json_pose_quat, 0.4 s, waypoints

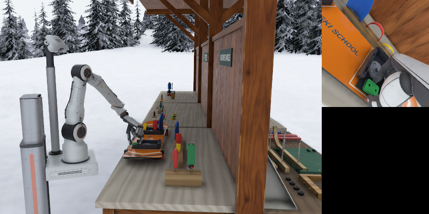R 471 180 80, -11 -23 -97, 92 -39 -2, 22, tips 18 38 177, 22 98 179, 9 64 89, -14 61 80, -31 60 72. Base. Camera 45 -1780 677, 30 94 -17, 95 -30 0
{"arm": {"position": [0.471, 0.180, 0.080], "rotation": [0.063, 0.825, 0.550, -0.111], "gripper": 0.022, "thumb": [0.018, 0.038, 0.177], "index": [0.022, 0.098, 0.179], "middle": [0.009, 0.064, 0.089], "ring": [-0.014, 0.061, 0.080], "little": [-0.031, 0.060, 0.072]}, "base": [0.000, 0.000, 0.000]}

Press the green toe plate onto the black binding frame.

{"arm": {"position": [0.470, 0.180, 0.082], "gripper": 0.028, "thumb": [0.021, 0.033, 0.177], "index": [0.022, 0.103, 0.178], "middle": [0.008, 0.062, 0.104], "ring": [-0.014, 0.058, 0.089], "little": [-0.031, 0.057, 0.080]}}
